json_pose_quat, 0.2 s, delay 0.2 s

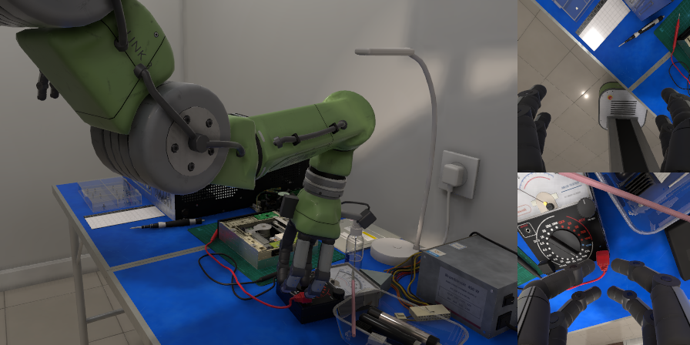R 338 -286 69, -9 19 -98, -92 -40 0, 17, tips 19 -17 145, 18 16 146, -18 11 146, -18 -11 146. L 498 190 313, 0 0 -100, 0 -100 0, 126, tips 18 74 147, 18 -74 147, -18 -74 147, -18 74 147. Camera -286 -393 428, 93 25 -28, 27 -96 2
{"right": {"position": [0.338, -0.286, 0.069], "rotation": [0.056, -0.832, 0.544, 0.090], "gripper": 0.017, "thumb": [0.019, -0.017, 0.145], "index": [0.018, 0.016, 0.146], "middle": [-0.018, 0.011, 0.146], "ring": [-0.018, -0.011, 0.146]}, "left": {"position": [0.498, 0.190, 0.313], "rotation": [0.000, -1.000, 0.000, 0.001], "gripper": 0.126, "thumb": [0.018, 0.074, 0.147], "index": [0.018, -0.074, 0.147], "middle": [-0.018, -0.074, 0.147], "ring": [-0.018, 0.074, 0.147]}}

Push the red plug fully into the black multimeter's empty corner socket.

{"right": {"position": [0.338, -0.286, 0.070], "rotation": [0.056, -0.832, 0.544, 0.091], "gripper": 0.015, "thumb": [0.019, -0.015, 0.146], "index": [0.018, 0.014, 0.146], "middle": [-0.018, 0.014, 0.146], "ring": [-0.018, -0.014, 0.146]}, "left": {"position": [0.498, 0.190, 0.312]}}
